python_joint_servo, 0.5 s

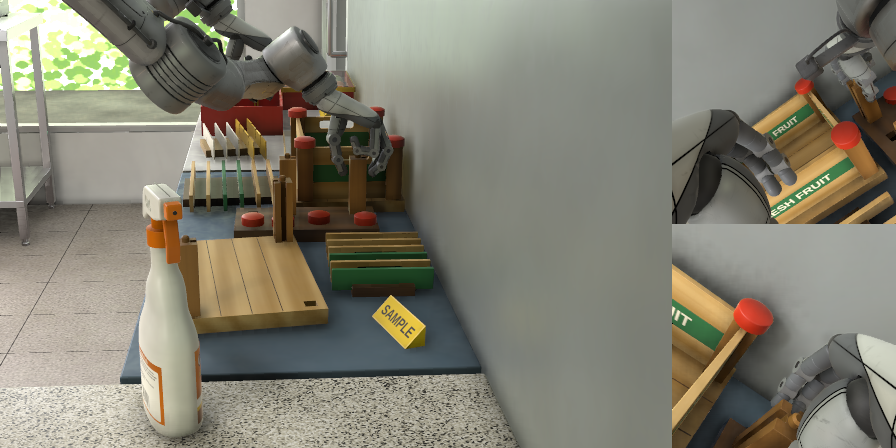R joints 46 0 -61 60 1 -74 83, 692 76 907, 3 -1 -100, 97 -22 3, 37, tips 14 25 134, 25 78 135, 6 77 136, -11 44 72. L joints 23 62 -52 127 22 -64 62, 542 268 1014, 0 -1 -100, -99 17 0, 41, tips 14 -22 134, 26 -79 136, 7 -79 135, -11 -44 71. Torso joints 912. Base. Camera 229 -1400 1336, 26 91 -33, 96 -27 1
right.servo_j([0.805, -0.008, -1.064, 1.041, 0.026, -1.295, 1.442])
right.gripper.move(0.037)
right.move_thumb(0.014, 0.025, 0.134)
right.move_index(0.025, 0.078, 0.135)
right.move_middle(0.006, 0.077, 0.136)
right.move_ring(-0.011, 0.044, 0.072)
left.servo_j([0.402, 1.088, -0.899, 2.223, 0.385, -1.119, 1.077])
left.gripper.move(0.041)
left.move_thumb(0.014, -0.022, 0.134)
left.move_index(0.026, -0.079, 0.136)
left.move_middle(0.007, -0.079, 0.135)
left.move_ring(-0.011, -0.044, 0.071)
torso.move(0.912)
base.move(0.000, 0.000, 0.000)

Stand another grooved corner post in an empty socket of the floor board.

right.servo_j([0.804, -0.010, -1.066, 1.033, 0.024, -1.286, 1.445])
right.gripper.move(0.010)
right.move_thumb(0.016, 0.045, 0.130)
right.move_index(0.025, 0.064, 0.134)
right.move_middle(0.006, 0.064, 0.133)
right.move_ring(-0.011, 0.044, 0.070)
